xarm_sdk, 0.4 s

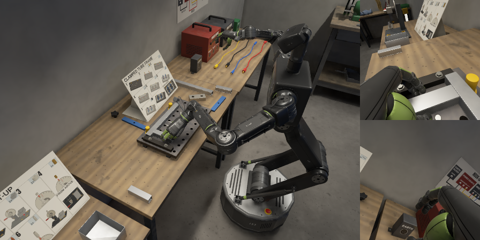R 439 -372 1132, 44 -16 -88, 80 -38 47, 50, tips 15 14 124, 24 80 126, 6 80 125, -10 40 66, -22 39 59. L 597 306 888, 50 -2 -87, -21 -97 -10, 35, tips 14 -20 124, 24 -70 125, 6 -70 125, -10 -43 56, -22 -41 51. Base. Camera 230 1277 1892, 21 -73 -65, -96 -29 1
right.set_servo_cartesian([438.8, -372.5, 1131.8, 152.2, -2.3, 65.8])
right.set_gripper_position(446)
right.move_thumb(15.3, 14.2, 124.0)
right.move_index(23.5, 79.6, 125.5)
right.move_middle(5.8, 79.5, 125.3)
right.move_ring(-9.8, 40.4, 65.6)
right.move_little(-21.5, 38.8, 59.5)
left.set_servo_cartesian([596.8, 305.6, 888.3, -173.3, -29.1, -15.3])
left.set_gripper_position(309)
left.move_thumb(14.4, -20.0, 123.9)
left.move_index(23.7, -69.7, 125.0)
left.move_middle(6.0, -70.0, 125.2)
left.move_ring(-10.0, -42.7, 56.4)
left.move_little(-22.0, -41.5, 51.4)
base.move(0.0, 0.0, 0.0)

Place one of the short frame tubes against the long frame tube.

right.set_servo_cartesian([439.0, -372.8, 1131.7, 152.2, -2.3, 65.8])
right.set_gripper_position(447)
right.move_thumb(15.5, 13.7, 123.9)
right.move_index(23.0, 79.1, 125.5)
right.move_middle(5.7, 79.1, 125.1)
right.move_ring(-9.9, 41.2, 64.8)
right.move_little(-21.4, 38.9, 59.4)
left.set_servo_cartesian([599.4, 319.5, 891.5, -165.7, -28.6, -19.1])
left.set_gripper_position(343)
left.move_thumb(15.4, -20.0, 123.9)
left.move_index(23.8, -74.1, 125.6)
left.move_middle(6.0, -74.2, 125.7)
left.move_ring(-10.0, -41.6, 63.7)
left.move_little(-22.0, -40.4, 57.3)
base.move(0.0, -0.1, 0.0)
